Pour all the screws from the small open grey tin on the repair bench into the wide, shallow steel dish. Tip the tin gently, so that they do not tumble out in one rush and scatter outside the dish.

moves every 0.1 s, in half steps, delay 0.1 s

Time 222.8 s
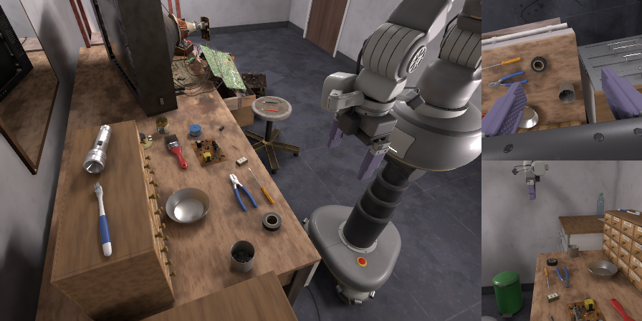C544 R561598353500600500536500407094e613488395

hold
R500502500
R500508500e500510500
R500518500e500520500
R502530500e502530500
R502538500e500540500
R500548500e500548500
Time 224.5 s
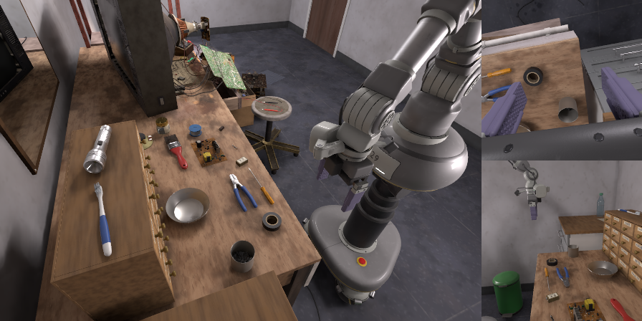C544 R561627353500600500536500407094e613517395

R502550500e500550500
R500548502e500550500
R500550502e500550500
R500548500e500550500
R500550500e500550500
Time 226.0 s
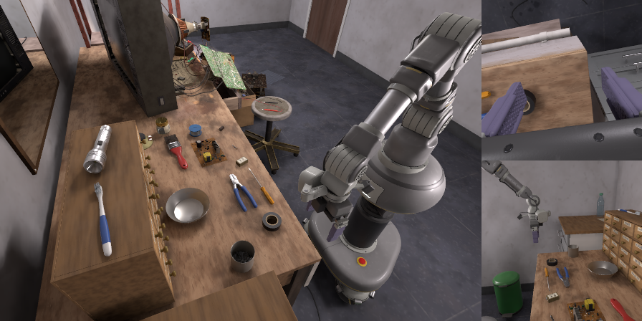C544 R561661353500600500536500407094e613550395

R502524500e505530503
hold
hold
hold
R477490498497496507500
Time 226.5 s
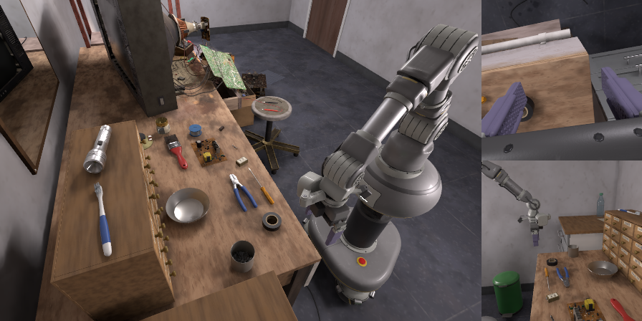C544 R561664353500600500536500407094e614554395

R452480493492494515500
R421466488488490524500
R400460485484488529500
R388462483485486533500
R382468484483484535500
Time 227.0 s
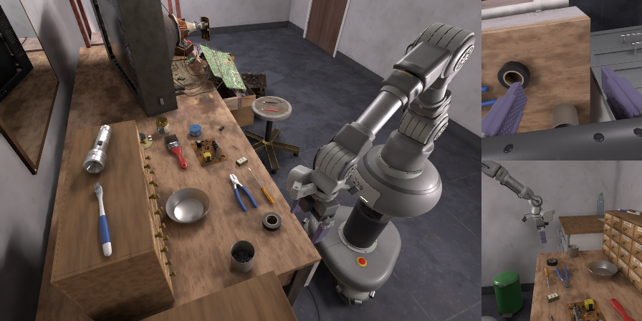C544 R544657350484598491543499410094e611554398

R382486482483484535500
R386506482483486535500
R410530482485488531500
R441540485488490524500
R470530491490494516500
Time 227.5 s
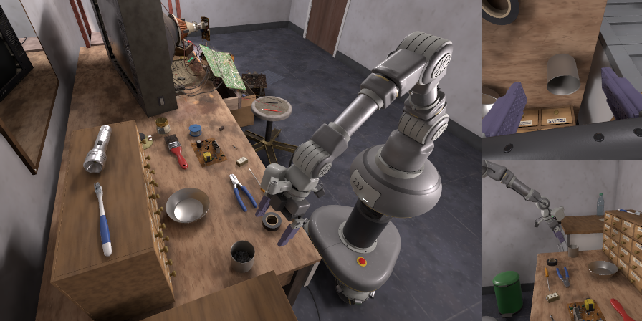C544 R522659346463590477553500415094e603560398

hold
R498504498
hold
hold
R487512496497500507500
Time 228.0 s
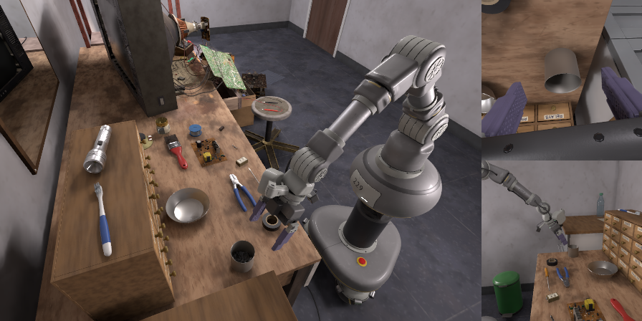C544 R520661345461588475553500416094e602561398

R474526490492500513500
R456542481487500522500
R448550476482500529500
R445554470479500534500
R444556468479500534500
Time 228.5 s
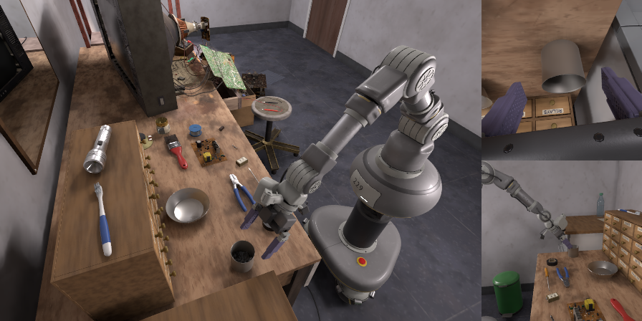C544 R511670341447578466554500416094e596568395

R448552468481500531500
R455550471484500527500
R464542475489500518500
R471534482
R482520491497500505500
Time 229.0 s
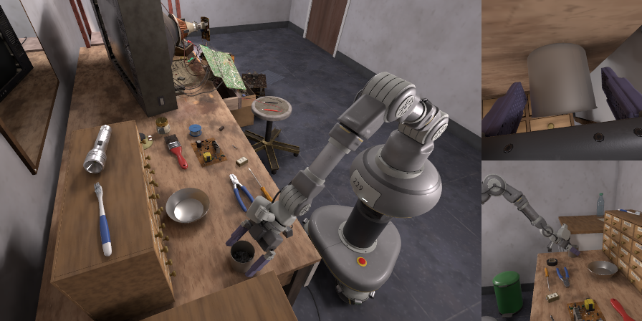C544 R501680334435564459554500416094e589581389

hold
hold
R500500500500500500460
R500500500500500500460
R500500500500500500460
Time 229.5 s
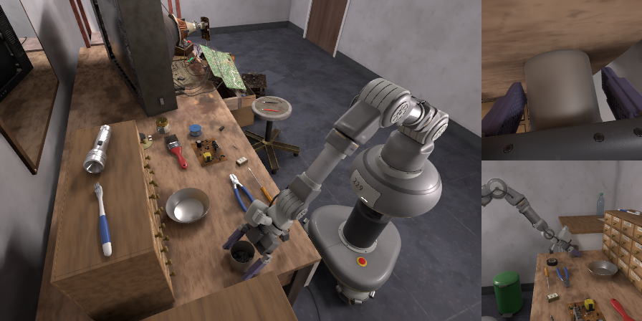C544 R500682334435563458554500416094e588583389

hold
R500500500500500500460
R500500500500500500490
R500500500500500500490
R500500500500500500490
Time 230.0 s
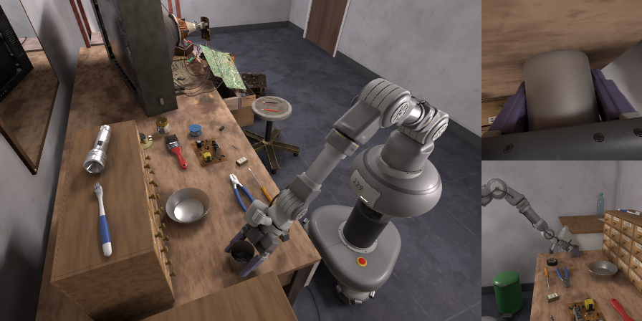C544 R500682334434563458554500416071e588583389

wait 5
R496472503502500502500
R491444509507498503500
R474418530518498509500
R457416551529496516500
R440430568536496521500
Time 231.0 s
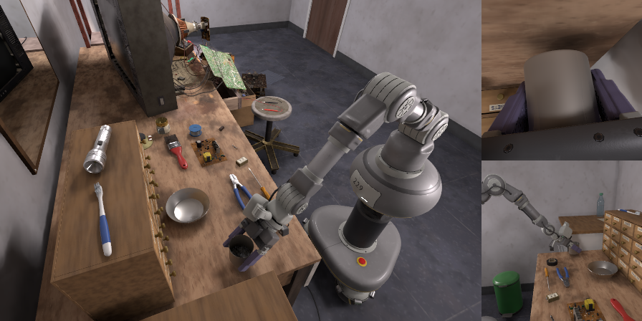C544 R498672337433563462554507416071e592577389

R429448578538494522500
R424466583538494522500
R421476587538496522500
R421486587538496522500
R421490587538496522500
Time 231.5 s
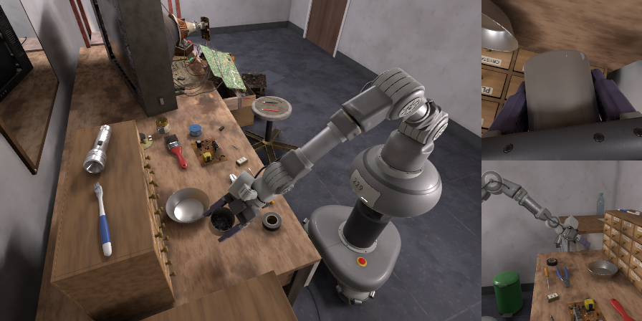C544 R481663355424560477554540426071e592579388

R423496587538494522500
R422496585538494524500
R422500585538494524500
R424504583538496524500
R426508583538496522500
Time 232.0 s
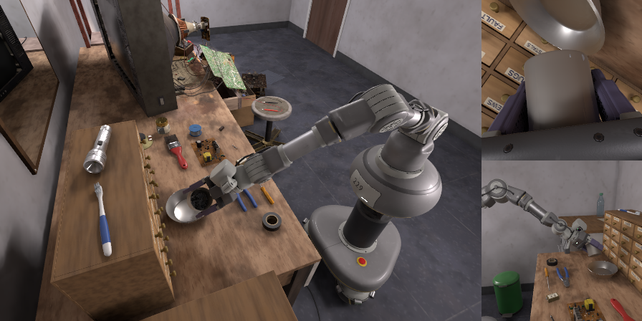C544 R463662374415551489547568444071e586591387

R427512578538496522500
R436514571536496521500
R448514555529496518500
R469508533518498511500
hold
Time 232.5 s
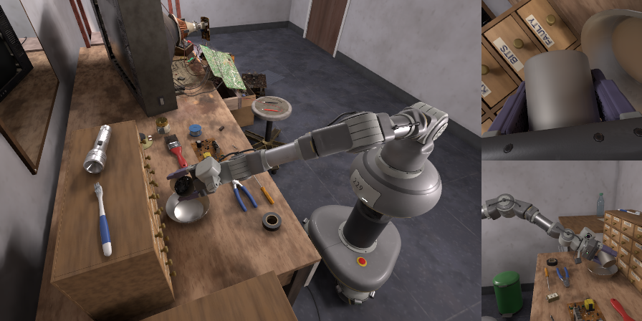C544 R449665389408539499537586466071e580608386

hold
hold
hold
hold
hold
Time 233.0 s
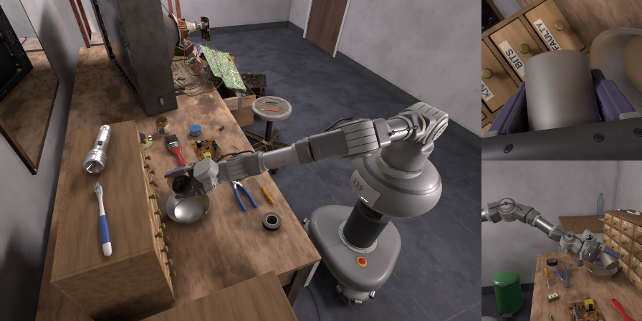C544 R448665390407538499536588468070e580609386

R502498502510496500500
R502496502522494501500
R503496504533492501500
R505496505538492500500
R507496509542492499500
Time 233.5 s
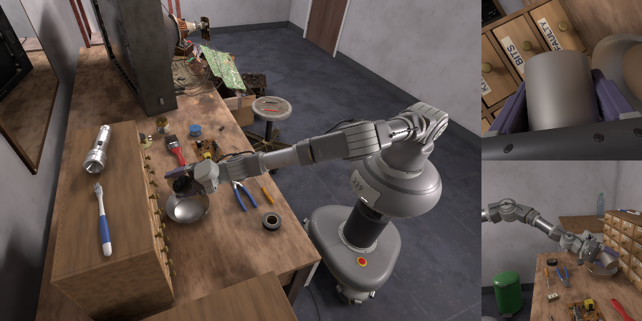C544 R448665391407537501537591481071e581610384

R507498507544492497500
R505500507546494497500
R503500506544496497500
R503498504542498495500
R503496504538500496500
